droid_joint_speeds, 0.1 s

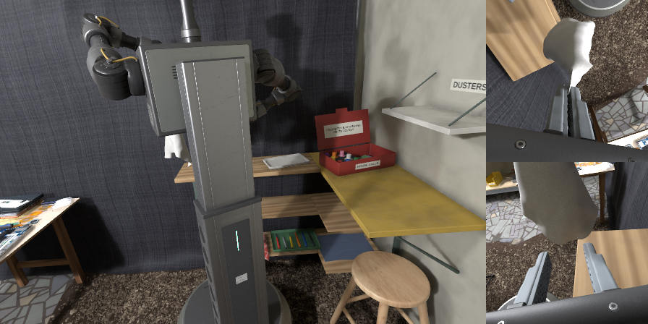R joints 61 53 -106 121 -4 -4 53, 403 -95 180, 18 87 -46, 98 -21 0, 39. L joints 121 9 -111 113 -64 22 39, 450 67 364, 0 0 -100, -44 90 0, 3. Torso joints 838. Base. Camera -852 237 548, 86 -36 -36, -42 -90 -8

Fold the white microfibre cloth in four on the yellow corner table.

[0.00, -0.05, -0.02, -0.06, 0.02, 0.02, 0.00, 0.64, 0.02, 0.00, -0.06, 0.00, 0.05, 0.01, -0.65, 0.99, 0.005, 0.000, 0.000, 0.00]
